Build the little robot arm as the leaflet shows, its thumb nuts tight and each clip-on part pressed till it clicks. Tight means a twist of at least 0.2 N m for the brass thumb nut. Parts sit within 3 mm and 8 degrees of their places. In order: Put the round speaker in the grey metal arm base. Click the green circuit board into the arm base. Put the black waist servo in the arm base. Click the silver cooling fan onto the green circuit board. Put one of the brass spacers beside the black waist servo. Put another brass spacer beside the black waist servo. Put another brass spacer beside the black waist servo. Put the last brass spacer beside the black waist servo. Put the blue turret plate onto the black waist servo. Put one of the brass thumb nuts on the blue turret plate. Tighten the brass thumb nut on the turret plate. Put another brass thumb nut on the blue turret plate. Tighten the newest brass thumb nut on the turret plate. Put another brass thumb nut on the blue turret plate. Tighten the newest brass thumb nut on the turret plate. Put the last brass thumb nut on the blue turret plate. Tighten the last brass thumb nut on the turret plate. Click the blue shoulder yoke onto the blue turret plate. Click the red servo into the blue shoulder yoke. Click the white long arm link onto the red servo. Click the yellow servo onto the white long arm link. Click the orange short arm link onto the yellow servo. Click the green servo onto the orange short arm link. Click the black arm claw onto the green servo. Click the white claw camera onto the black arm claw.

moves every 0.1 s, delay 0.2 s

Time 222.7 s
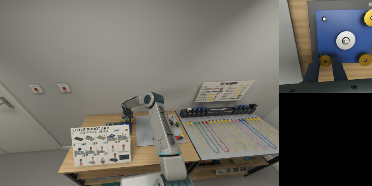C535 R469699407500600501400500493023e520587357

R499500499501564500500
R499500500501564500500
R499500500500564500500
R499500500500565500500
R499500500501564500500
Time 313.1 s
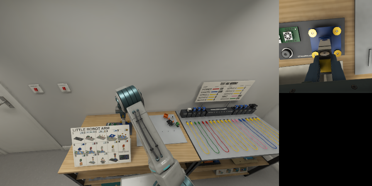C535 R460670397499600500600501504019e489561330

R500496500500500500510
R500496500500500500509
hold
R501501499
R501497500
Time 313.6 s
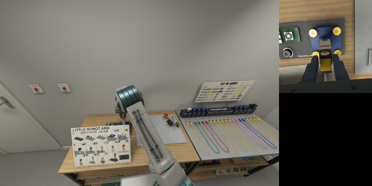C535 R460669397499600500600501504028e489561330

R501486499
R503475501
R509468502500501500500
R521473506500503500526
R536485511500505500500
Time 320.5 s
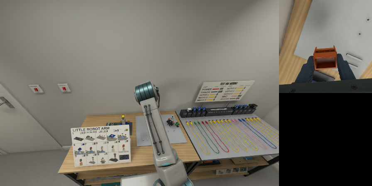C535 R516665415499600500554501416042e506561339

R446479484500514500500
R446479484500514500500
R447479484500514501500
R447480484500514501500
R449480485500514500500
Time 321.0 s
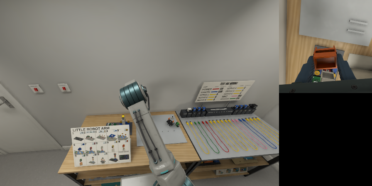C535 R489654406499600501531501405042e492556327

R453483486500513500500
R460490488500511500500
R472503492500507500500
R483514495500504500500
R492517498500502501500
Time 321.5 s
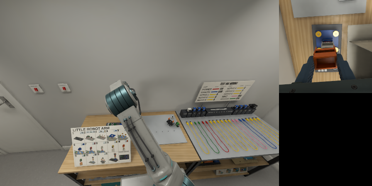C535 R464645398499600501509501400042e483555318

R498512499
R500506500
hold
R500500500
hold
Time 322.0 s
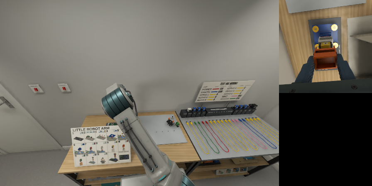C535 R460651396498600501505501400042e480557318

hold
R501504500
R502508499
R501510499
R500509500
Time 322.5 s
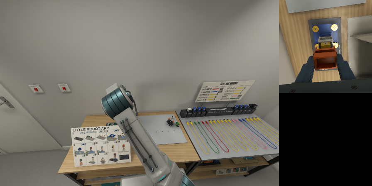C535 R460651397498600501505501400042e480557318

R500511500
R501513500
R501512500e494507502
R500508500e495505501
hold
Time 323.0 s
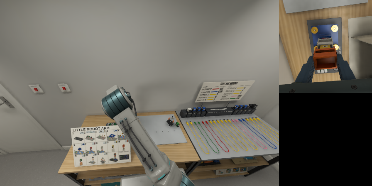C535 R460657396498600501505501400042e479559319

R500502500
hold
hold
R500504500
R501507500
R501509499
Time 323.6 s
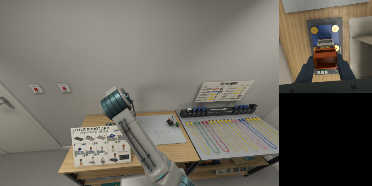C535 R460659396498600501505501400042e478561320

R500511499
R500512500
R500513500
hold
hold
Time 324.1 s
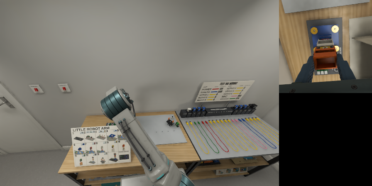C535 R460659397498600501505501400042e477561320

R499509500
R499505500
R500501500
R500498500
R500496500
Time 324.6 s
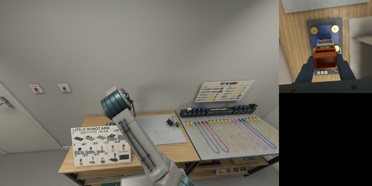C535 R460659396498600501505501400042e478561320

hold
R500496500
R500496500500500500500
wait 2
R501496500500500500510
R501496500500500500509
hold
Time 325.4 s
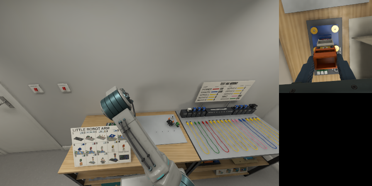C535 R460659396499600500505500400042e478561319

hold
R500496500
R500485499
R505478500500498500500
R514476500500495500500
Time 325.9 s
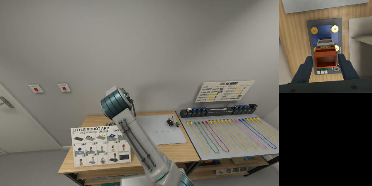C535 R460658396499600500505500400051e478560319

R527485502500490500481
R540498502499486500500
R549510502499482500500
R554514503500480500500
R556515503500479500500
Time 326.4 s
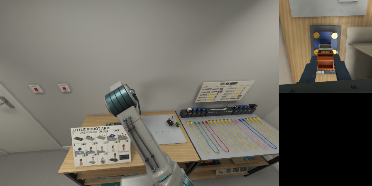C535 R470650397499600500517500401032e484554319

R557515503500479500500
R556515503499479500500
R556515503499479500500
R556514503500479500500
R556515503500480500500e527502514
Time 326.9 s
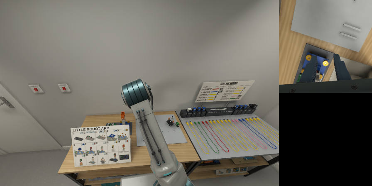C535 R498657399499600500551500414032e498551325

R556514503500480500500e527503515
R556515503500479500500
R556515503500479500500
R557515503500479500500
R556515503501479500500
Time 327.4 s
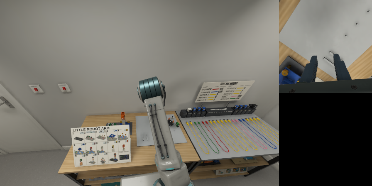C535 R526665401499600500578500438032e513552334

R556515503501479500500
R556515503500479500500
R556515504500479500500
R556515503501479500500
R556515503501480500500
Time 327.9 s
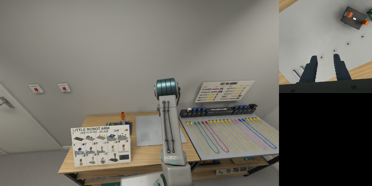C535 R555673403500600500595500470032e532557341

R556514503501480500500
R555515504500479500500
R552517503500480500500
R546520502500483500500
R534523502501488500500
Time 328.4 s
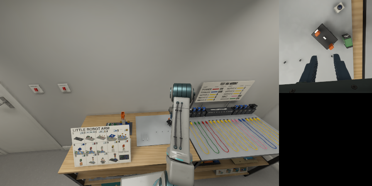C535 R583680406500600501600500506032e553565345

R519526501501493499500
R507524500
R501517500500499500500
R500509500
hold
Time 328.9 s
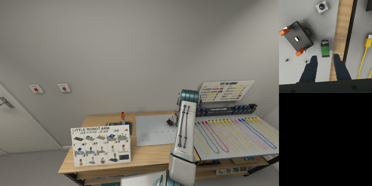C535 R598692406500600501597500525032e564576348

hold
hold
hold
R500509501
R500519501500501500500
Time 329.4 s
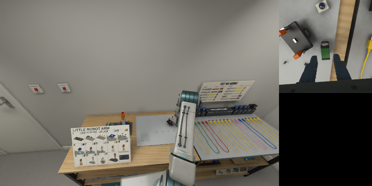C535 R598694407500600501597500525032e565578348

R500527501
R500526500
R500520500
R500513500
R500506500
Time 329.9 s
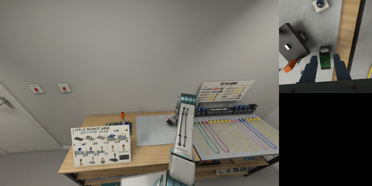C535 R598704407500600500597500524032e566584351

hold
hold
R500500500500500500468
R500500500
hold
hold
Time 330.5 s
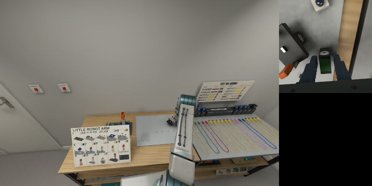C535 R598707407500600501597500524023e567587352

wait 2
R500490500
R500480500e493487497
R499466501
R495458500
R488450499
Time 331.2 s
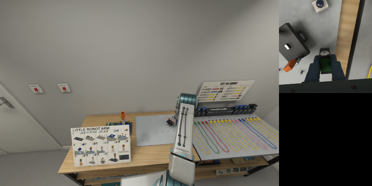C535 R598701407500600501597500524019e566584351

R480449498500501500500
R469454498500502500500
R459462498
R451472497499502500500
R447479497500502500500
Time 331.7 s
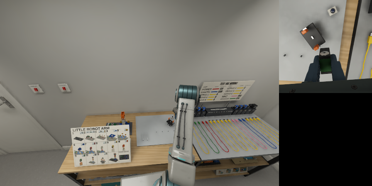C535 R588678406500600501597500523019e558567345

R446483497500502500500
R445485497500502500500
R445486496499503500500
R444486496
R444485497500502500500
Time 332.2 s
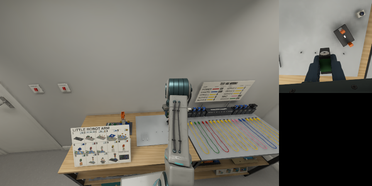C535 R561668404500600501598500519019e542555339

R444485497500502500500
R445485497500503500500
R445486496
R445486497500502501500
R445485497500502501500
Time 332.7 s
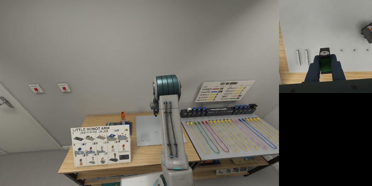C535 R533660402500600501599499515019e527549333

R445485497500503500500
R444485497500503500500
R444486497500502500500
R445486497500502500500e474500491
R445486497500502500500e474502491
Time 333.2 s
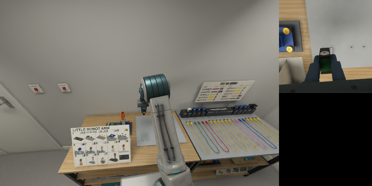C535 R504653400500600501599500511019e514546327

R444485497500502500500
R445486497500502500500
R448486497500502501500
R453488497500502501500
R459491498500502500500
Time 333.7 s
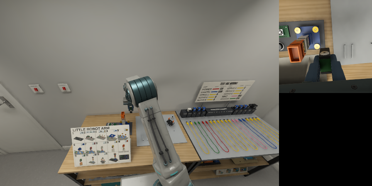C535 R476646398500600501600500507019e502547323

R470501498
R480510499
R491513500
R497510500
R500505500501501501500
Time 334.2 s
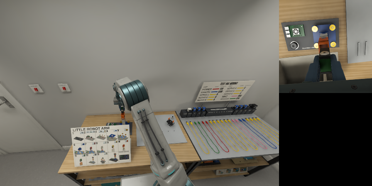C535 R460646396500600501600500505019e494551323

hold
R501499500500500500500
hold
hold
R500504500
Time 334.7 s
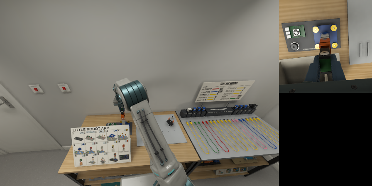C535 R460647396500600501600500504019e493552323

R500508500501500500500
R500509500
R501508500
R501509499
R501510500
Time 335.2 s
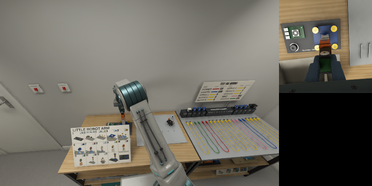C535 R460650396500600502600500504019e493552324

R500509500
R500506500
R500503500
hold
hold
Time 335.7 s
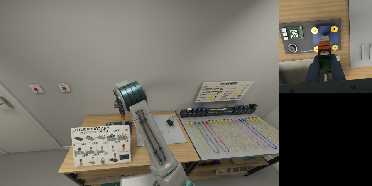C535 R460654396500600502600500504019e492554325

R500504500
R500507500
R500509500
R500512500
R500513499
R500513500
hold
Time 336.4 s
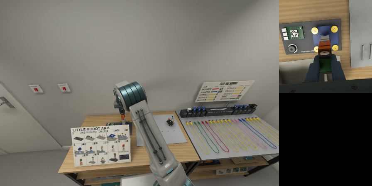C535 R460655397499600502600501504019e492554326

hold
R500510500
R500506500
R500502500
R501498501
R501497501
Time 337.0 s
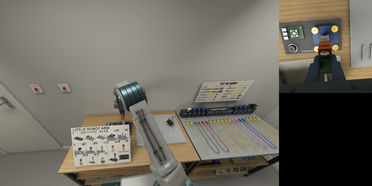C535 R460654397499600502600501504019e492554325

R501496501
R500496500
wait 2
R500496500500500500510
R500496500500500500509
hold
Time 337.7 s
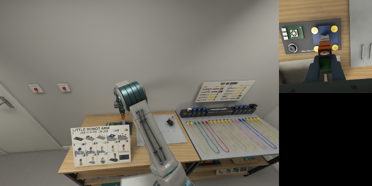C535 R460654396500600501600500504019e492554325

hold
R500496500
R501487499
R504476500
R509469501500499500500
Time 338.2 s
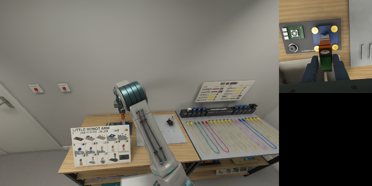C535 R460653396500600501600500504028e493553325

R520474502500497500531
R534487503500494500500
R547502505500493500500
R553510506499492500500
R556514506499491500500
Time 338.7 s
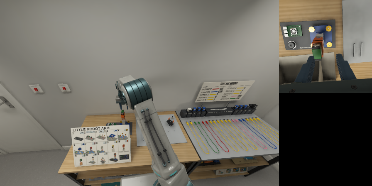C535 R468641397500600502600500509058e499548322

R556515506500490500500
R556515506500491500500
R556515506500491500500e520500509
R557515506500491499500e521502510
R556515506500491499500e523503511
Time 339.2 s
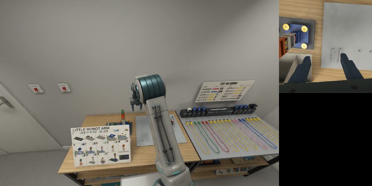C535 R495648401499600501597500524059e511546325

R556515505500491500500e526505512
R556515506500491500500
R556515506500491500500
R556514506500491500500
R557515506500491500500
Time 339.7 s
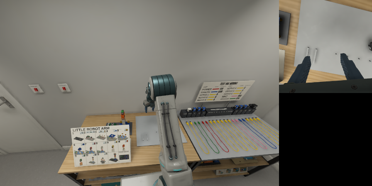C535 R524656404499600501592500539059e523548331

R556515506500491500500
R556515506500491500500
R556514506500491500500
R556516506500492499500
R554519506500492499500
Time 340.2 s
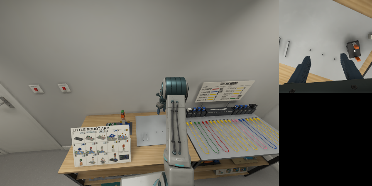C535 R552663408499600501584500554059e538553337

R546524505500492500500
R536531503500494500500
R522534502501496500500
R510531502
R503523501
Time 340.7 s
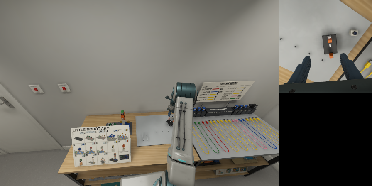C535 R577674411500600500576500565059e553564344

R501516500
R500509500
hold
R500500500
hold
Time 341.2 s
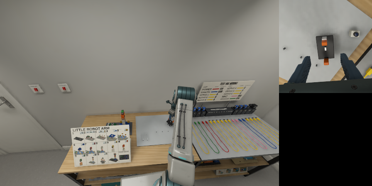C535 R580686411500600501575500566059e557571347

hold
R500509500
R500519500
R500529500
R500533500
R500532500
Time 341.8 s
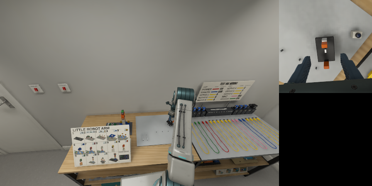C535 R580691411500600501575499566059e557573348

R500528500
R500520500
R500513499
R500505500
hold
